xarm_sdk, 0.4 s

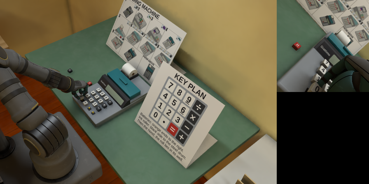R 312 284 62, 2 -1 -100, 100 -3 2, 6, tips 14 25 104, 14 51 105, 6 37 53. Base. Camera -51 -571 1101, 41 52 -75, 79 -61 1
arm.set_servo_cartesian([312.0, 284.1, 61.9, 179.1, 0.3, 88.5])
arm.set_gripper_position(67)
arm.move_thumb(14.0, 25.3, 104.3)
arm.move_index(13.6, 51.1, 105.3)
arm.move_middle(5.6, 37.3, 52.8)
base.move(0.0, 0.0, 0.0)

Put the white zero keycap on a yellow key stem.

arm.set_servo_cartesian([311.9, 283.4, 51.6, 178.8, 0.2, 88.1])
arm.set_gripper_position(0)
arm.move_thumb(15.0, 34.7, 101.9)
arm.move_index(14.9, 41.3, 102.2)
arm.move_middle(5.6, 37.3, 52.7)
base.move(-0.1, 0.0, 0.0)
